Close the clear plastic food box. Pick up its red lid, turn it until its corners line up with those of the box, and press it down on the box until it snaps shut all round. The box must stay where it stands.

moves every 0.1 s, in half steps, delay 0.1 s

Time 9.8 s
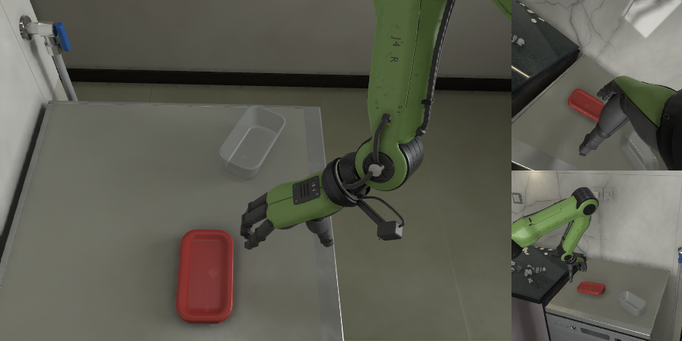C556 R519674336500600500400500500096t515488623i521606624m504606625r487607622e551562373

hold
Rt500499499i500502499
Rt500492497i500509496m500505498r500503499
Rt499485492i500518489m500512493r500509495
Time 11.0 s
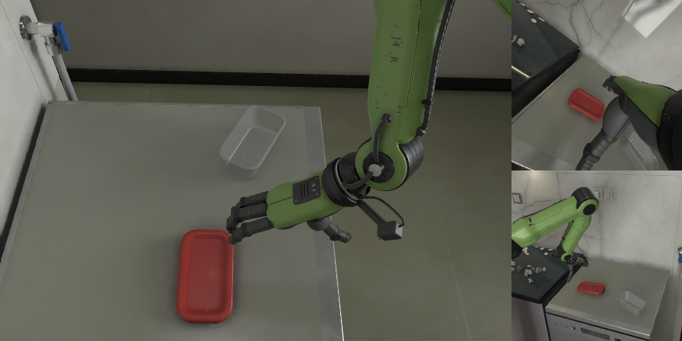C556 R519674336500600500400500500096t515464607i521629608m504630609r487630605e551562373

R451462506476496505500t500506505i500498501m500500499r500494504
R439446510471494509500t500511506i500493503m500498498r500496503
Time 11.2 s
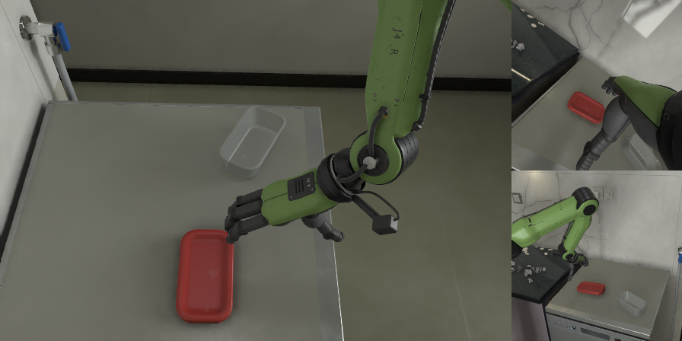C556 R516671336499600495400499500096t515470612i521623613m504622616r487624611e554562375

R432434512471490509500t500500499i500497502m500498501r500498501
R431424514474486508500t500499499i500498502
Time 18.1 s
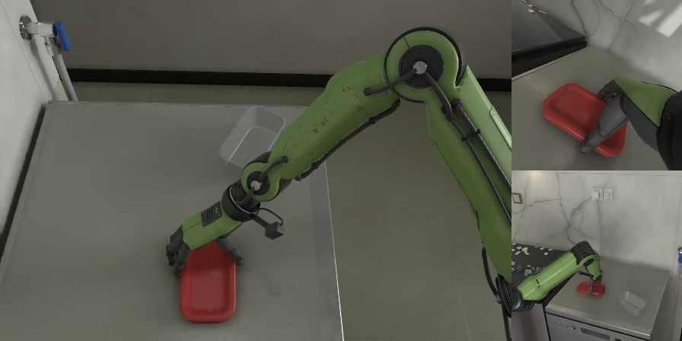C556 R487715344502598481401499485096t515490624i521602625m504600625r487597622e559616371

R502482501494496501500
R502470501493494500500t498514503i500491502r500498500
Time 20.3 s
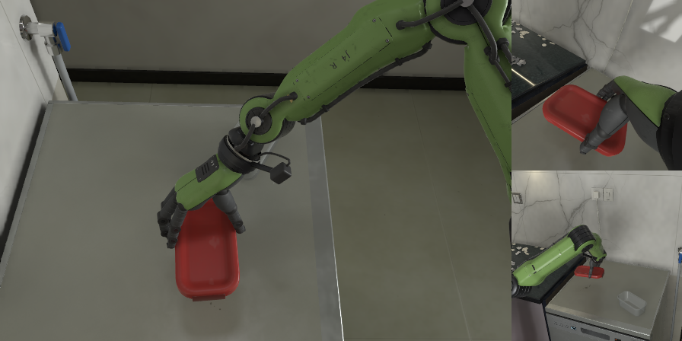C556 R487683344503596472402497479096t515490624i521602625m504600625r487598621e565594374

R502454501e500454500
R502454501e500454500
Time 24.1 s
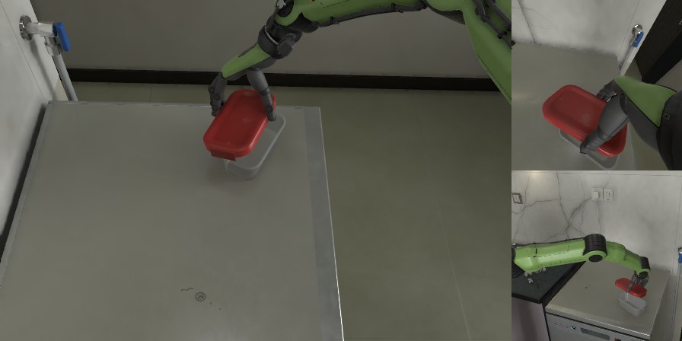C556 R503689412506592460406519529096t515490623i521601625m504600625r488597621e571600390

R512536511507506493500
R502528501510500497500
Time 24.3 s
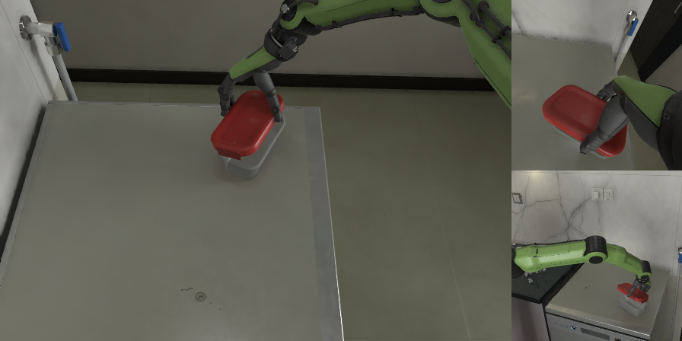C556 R506694415509592461409523534096t515490623i521601625m504600625r488597621e571602390

R498520496508500499500
R500510497506500499500
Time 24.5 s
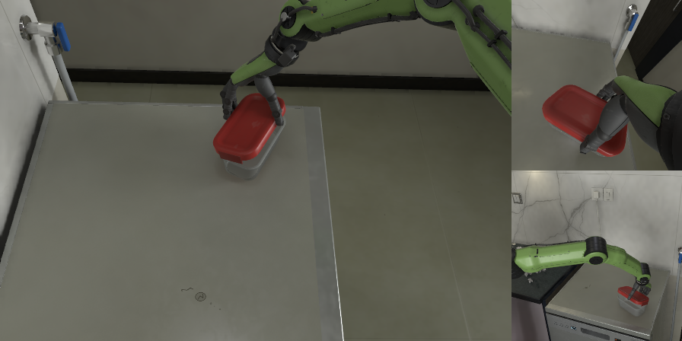C556 R506697415510593464409523535096t515490623i521601625m504600625r488597621e570603390

R502506497
R505502496500500500500
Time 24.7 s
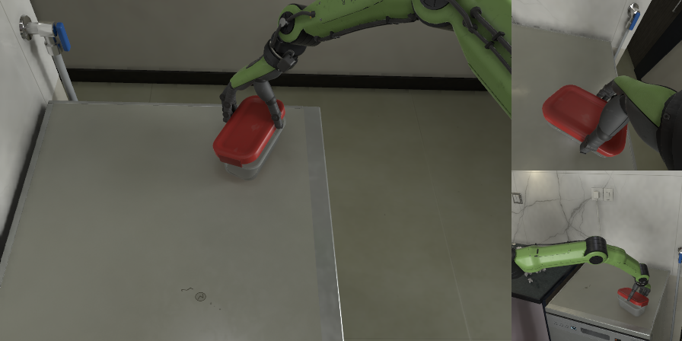C556 R506698415510593466409523535096t515490623i521601625m504600625r488597621e569603390

R508502496497500500500
R508502496498500503500
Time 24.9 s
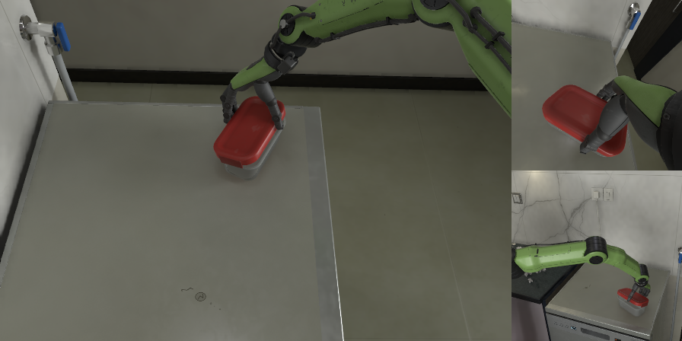C556 R507699415510593466409523535096t515490623i521601625m504600625r488597621e570603390

R508506496500500510500
R507508497503500517500
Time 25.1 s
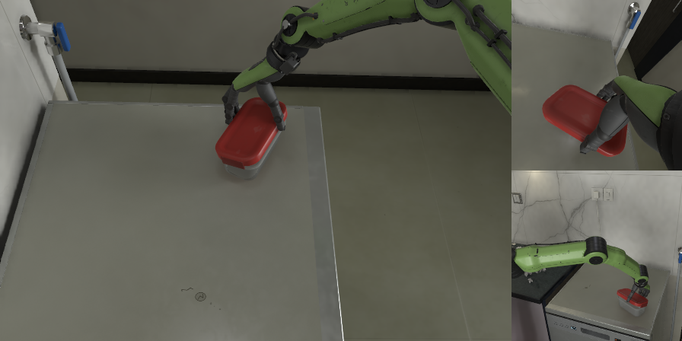C556 R508699414509593465409522535096t515490623i521601625m504600625r488597621e571603390

R508508499503500520500
R507506497504500518500
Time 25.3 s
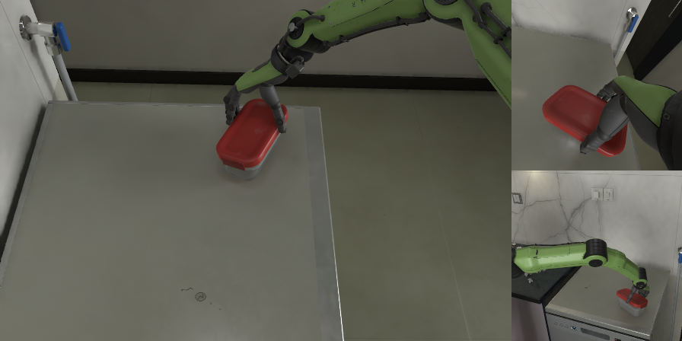C556 R508700414504594466408517536096t515490623i521601625m504600625r488597621e575604392

R505506496505500516500
R505506496505500516500
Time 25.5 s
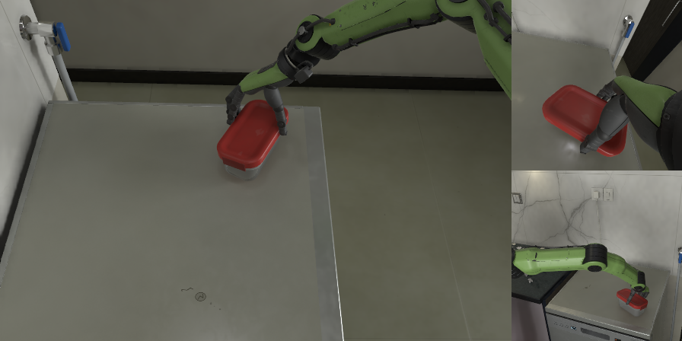C556 R509701414497595468407510536096t515490623i521601625m504600625r488597621e580606394

R504504498504500515500
R504502498503500510500
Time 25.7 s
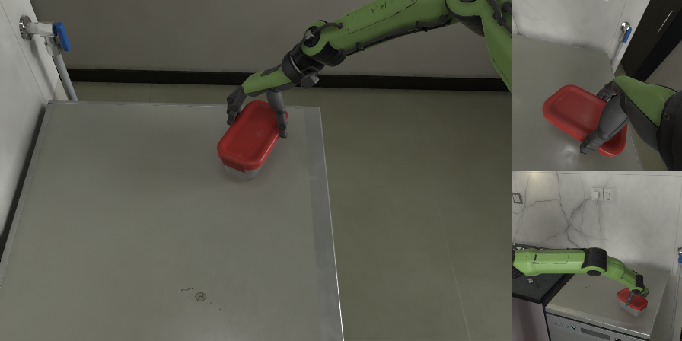C556 R509701414492595470407503536096t515490623i521601625m504600625r488598621e584608395

R501504498502500504500
Rt500512503m501496501r500497501
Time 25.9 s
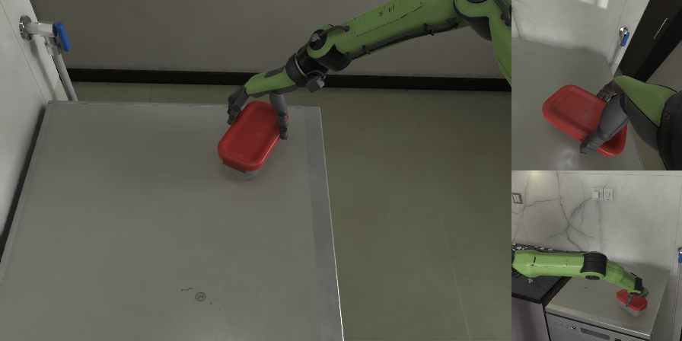C556 R509702414488595471407499536096t515490623i521601625m504600625r488597621e587610396

hold
R500500500500500500500
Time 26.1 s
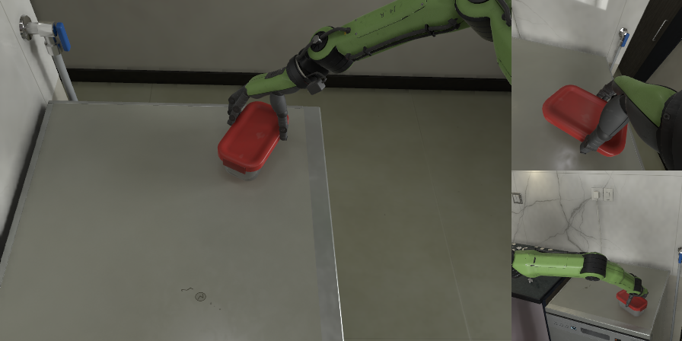C556 R509702414488595472407499536096t515490623i521601625m504599625r487597621e588610396

Ri500492502m500497500r500499500
hold
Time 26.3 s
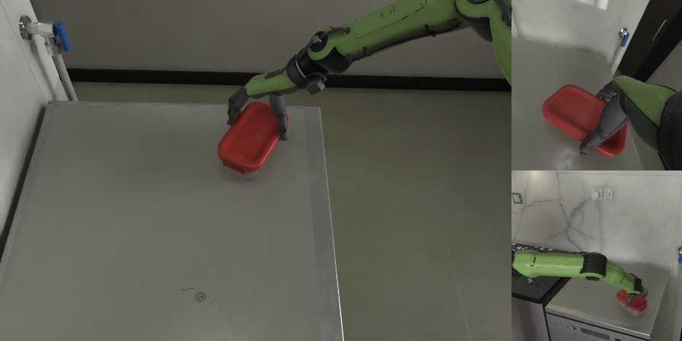C556 R509702414488595472407499536096t514489623i521601626m504599626r487597622e588610396

Rt500508502i500495501m500498500
Rt500501500i500499500m500499500r500499500
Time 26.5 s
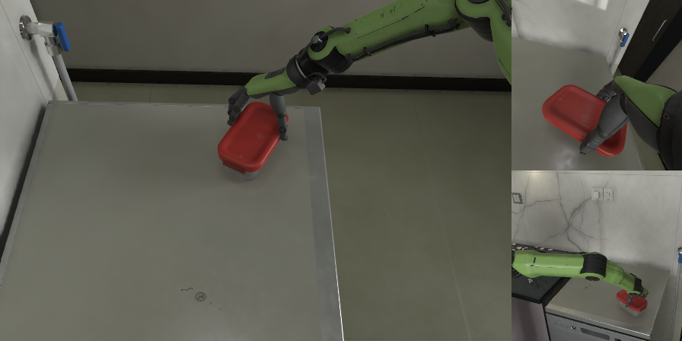C556 R509702414488595472407499536096t514490623i521601626m504599626r487597622e588610396

Rt500499500i500501500m500501500r500501500
Rt500498499i500502499m500503500r500503500
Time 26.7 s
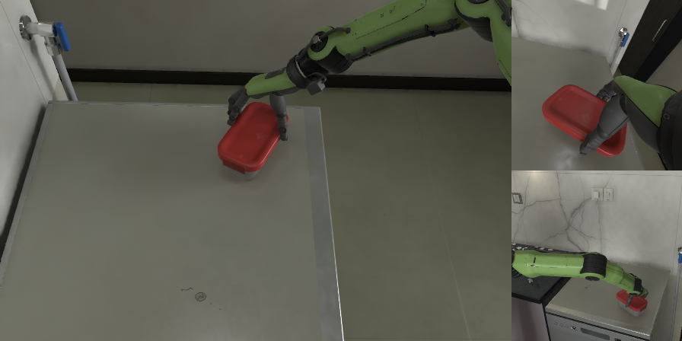C556 R509702414488595472407499536096t514489623i521601625m504599626r487597622e588610396

Rt500497499i500503499m500504500r500503500
Rt500495498i500505498m500507499r500508500
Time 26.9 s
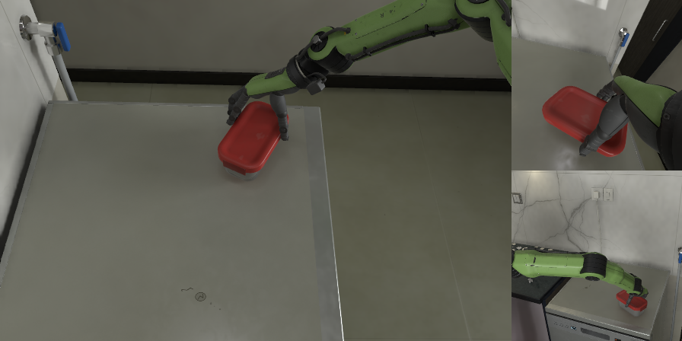C556 R509702414488595472407499536096t515488623i521603625m504601626r487599622e588610396

Rt500497499i500508497r500509499
Ri500506497m500505498
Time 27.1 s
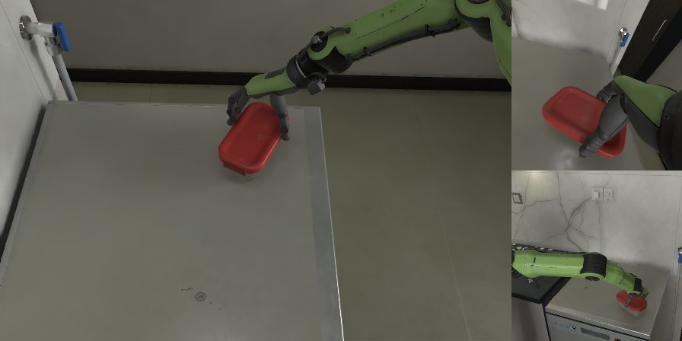C556 R509702414488595472407499536096t515485622i521603625m504604626r487602622e588610396

Rt500501500r500503499
hold
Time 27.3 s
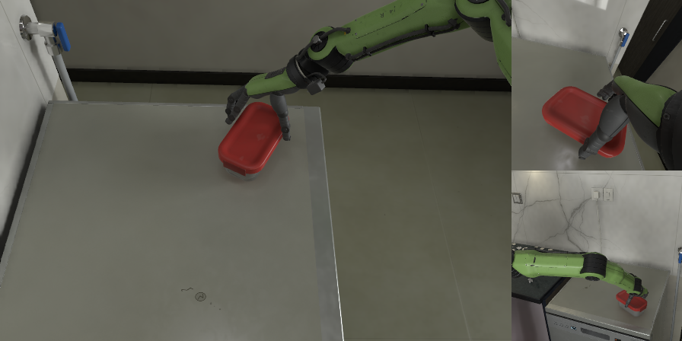C556 R509702414488595472407499536096t514484621i521606624m504608624r487608621e588610396

R500494500497498500500
R499482502492494501500
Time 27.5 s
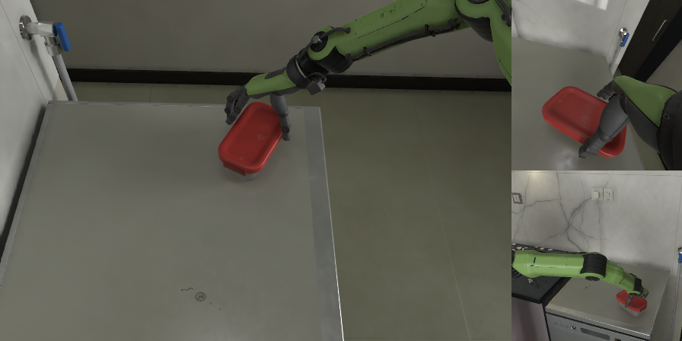C556 R509702414488595471407499536096t515485622i521605624m504609624r487609621e588610396

R498470499490486503500
R496468492496478509500i500504498
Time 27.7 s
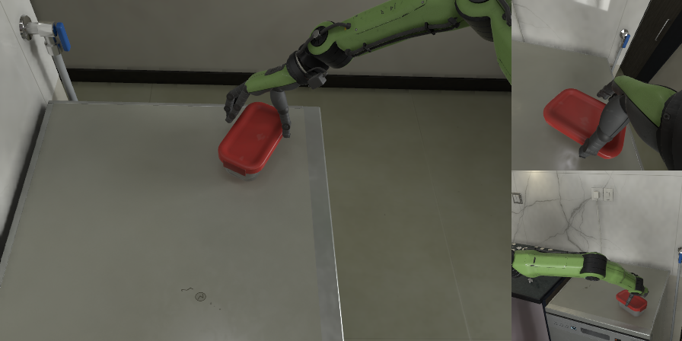C556 R509700414488594468406499533096t515485621i521605624m504609624r487609621e588610396

R495476486502476514500
R497488483509478514500
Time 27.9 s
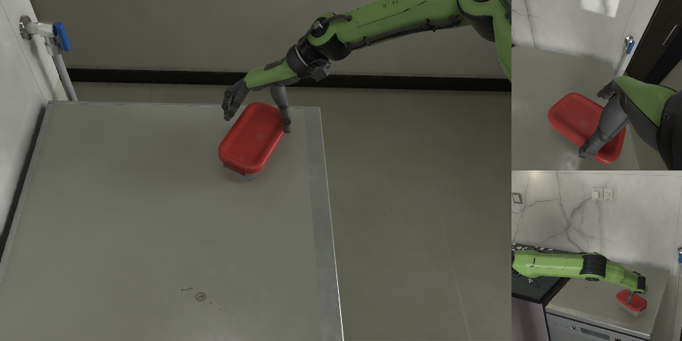C556 R508696413487593466403496525096t515485621i521605624m504609624r487609621e588610396

R498496486511482513500
R499500492505490506500
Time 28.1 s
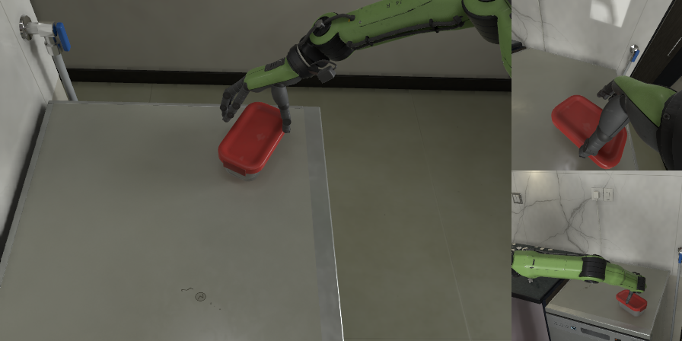C556 R508696411485594469402490517096t515485621i521605624m504609624r487609621e590611396

hold
hold
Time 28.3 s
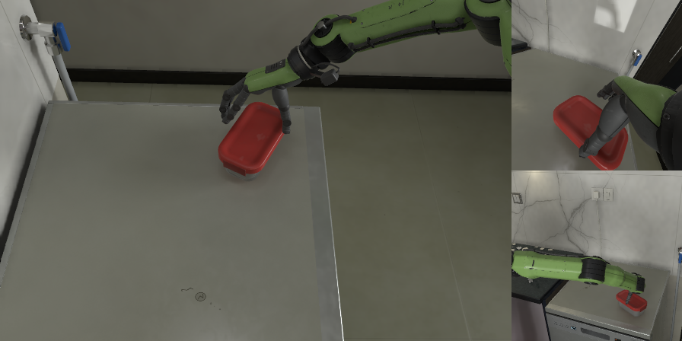C556 R508696410484594470402488514096t515485621i521605624m504609624r487609621e592612397

hold
Rt503501501i501505498
Rt528519503i502515493m500506500r500502499
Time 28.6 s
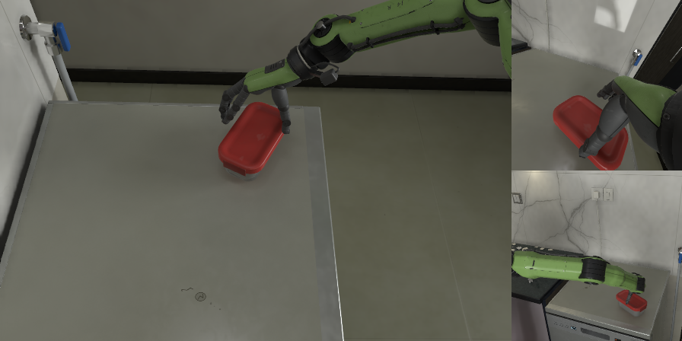C556 R508696410484594470402488514096t515485621i521605624m504609624r487609621e591612397

Rt555550493i503527485m500516496r499511496
Rt556578473i504532477m500529490r498517493
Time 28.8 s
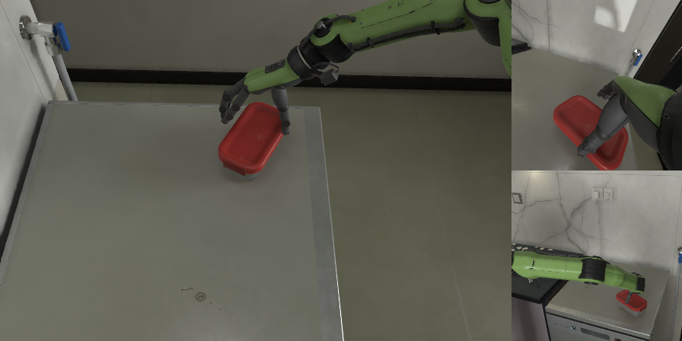C556 R508696410484594470402488514096t523489623i521608623m504611624r487609620e591612397

Rt523589456i504523481m500530486r496527483
Rt490571459i503513488m501521487r496524482
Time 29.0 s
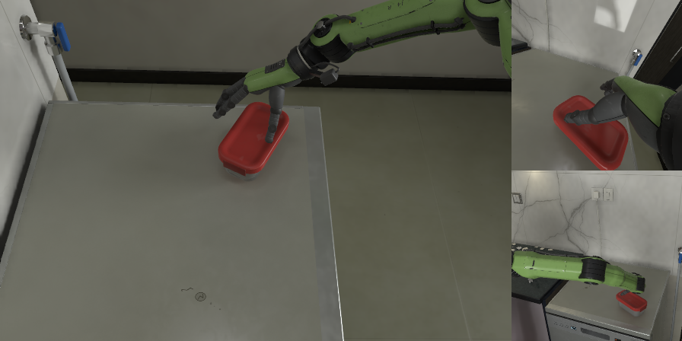C556 R508696410484594470402488514082t570531615i524629611m504627620r486620617e591612397

Rt479540477m501511491
Rt490512493i500502498m500505495r499506494
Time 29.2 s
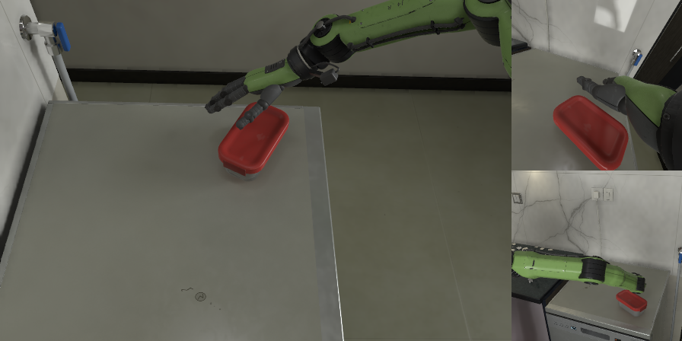C556 R508696410484594470402488514040t575587582i526638603m504645610r483638604e591612397

Rt494497505i495484514m499487509r500496503
Rt493483512i491451527m499438519r502461521
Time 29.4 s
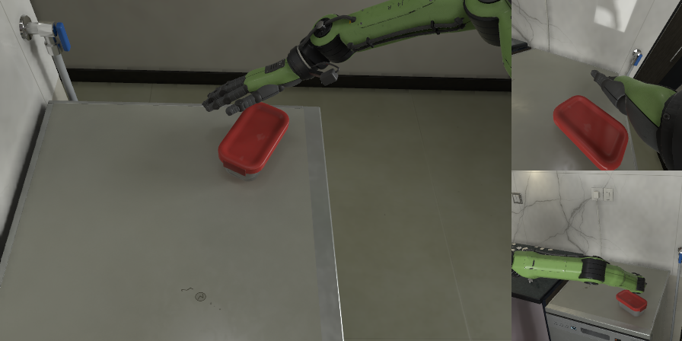C556 R508696410484594470402488514030t562600575i526641601m505649606r482644599e591612397

Rt483469512i492424523m501403490r505415508
Rt472459503i497427508m502418461r507410471
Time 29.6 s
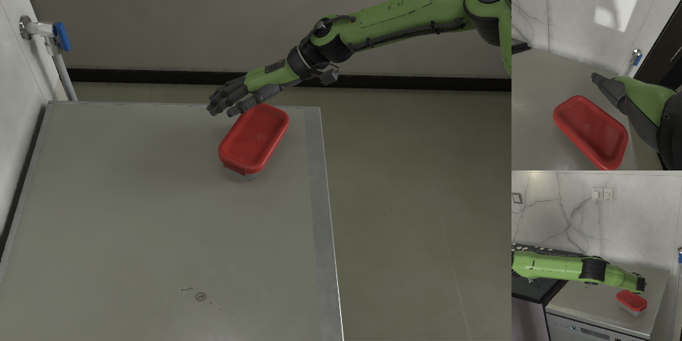C556 R508696410484594470402488514014t559594582i521621617m504626620r483631609e591612397

Rt469461493i500456498m503460452r505442448
Rt478474495r503482464
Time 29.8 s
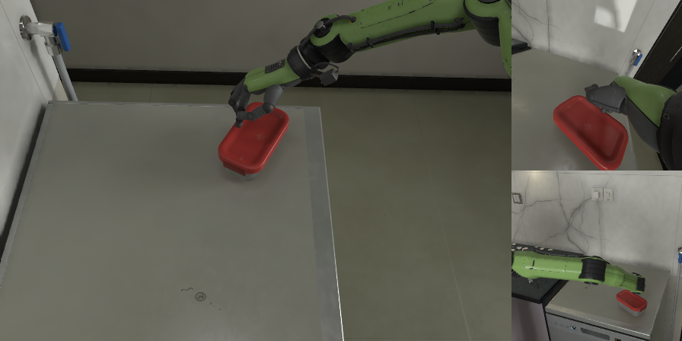C556 R508696410484594470402488514000t544571588i517567629m505552601r487558607e591612397

Rt489487496i500494498m501499491
Rt495498497i500497499m500500498r500500494
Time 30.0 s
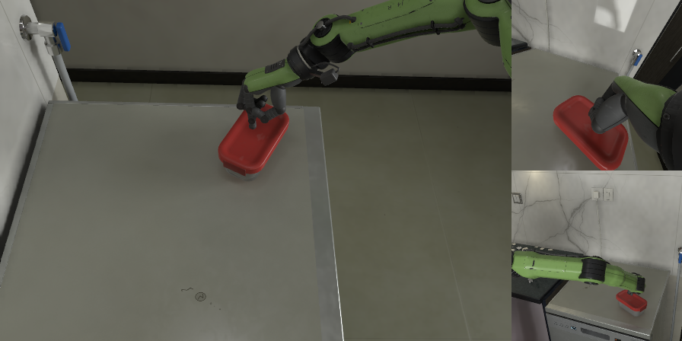C556 R508696410484594470402488514000t527548584i517551625m506544577r490540572e591612397

R501500498t498499497
R501506498500504500500
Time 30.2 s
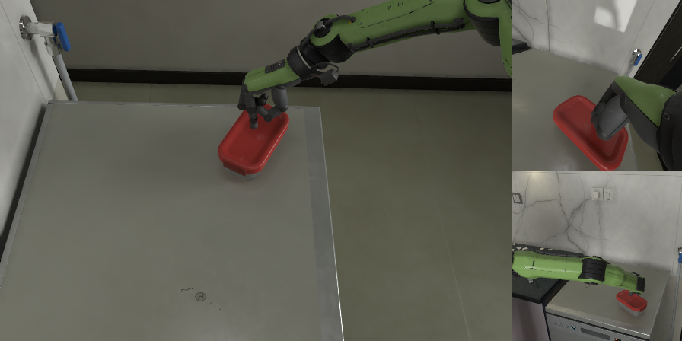C556 R508696410484594470402488514000t523544583i517548624m506544575r490540569e591612397

R502512497500506500500
R502514497500508500500
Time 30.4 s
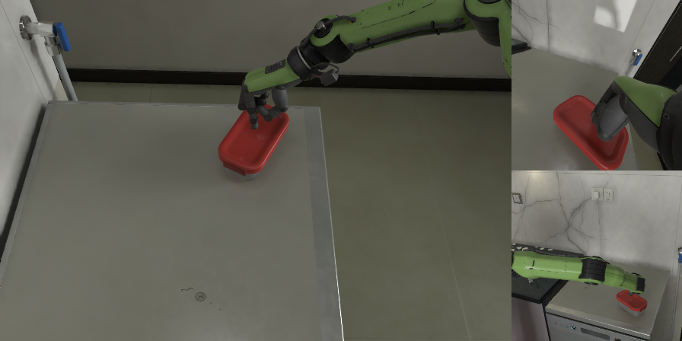C556 R508696410484594470402488515000t522544581i517547624m506544575r490540566e592613397

R503516500502512501500
R500518500502514501500
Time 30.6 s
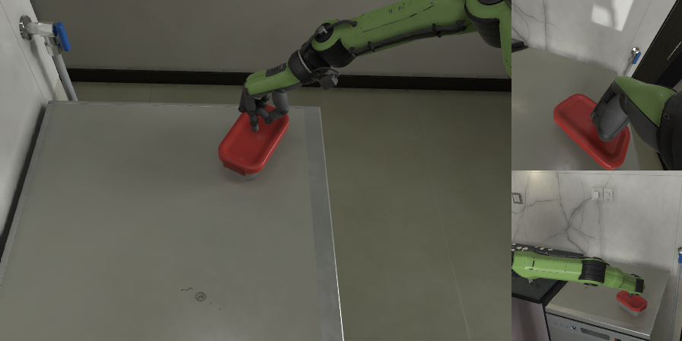C556 R508698410483594470402488518000t521544581i517547624m506544575r490540566e592613397

R500518500500516500500
R500518500501518498500
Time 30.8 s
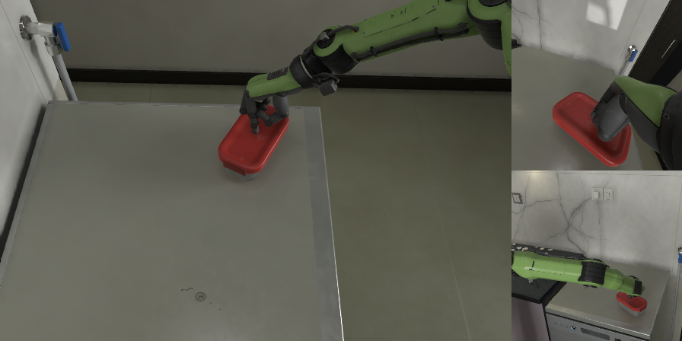C556 R508700410481594472403488523000t521544581i517547624m506544575r490540566e593614397

R501518498501518498500
R504522498500518500500
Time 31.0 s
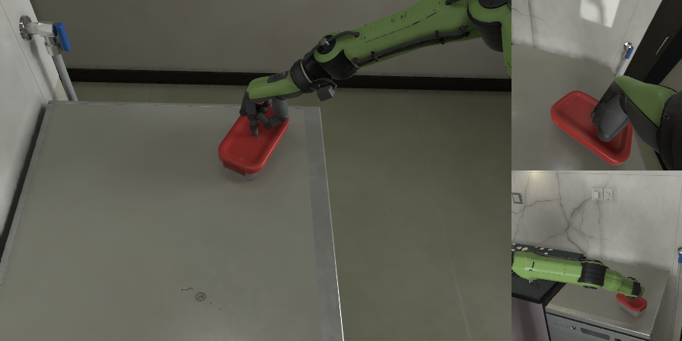C556 R508701410480594473405488529000t521544581i518546624m506544575r490540566e594615397

R504526498500516500500
hold
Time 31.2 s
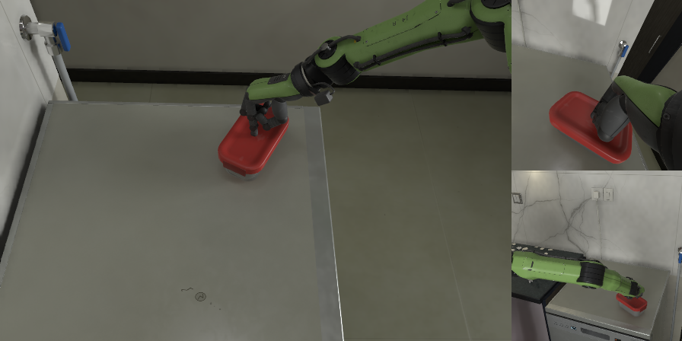C556 R507701410477594475407487535000t521544581i518545623m506544575r490540566e594615397

R507522497500500497500i500503501
R507514497497490498500
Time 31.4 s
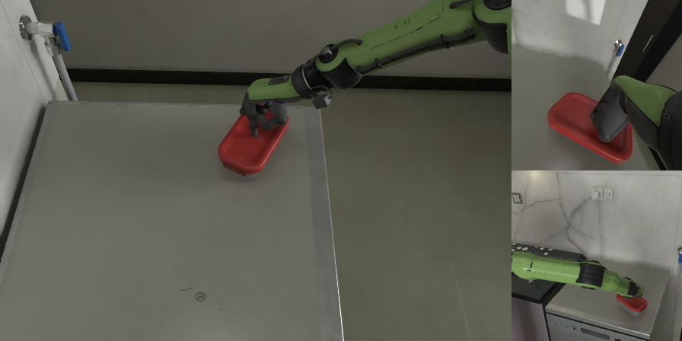C556 R507701410476594477409486539000t521543581i518544623m506544575r490540566e594615397

R507508497497482498500i499504501
R506502499498482499500i499505502
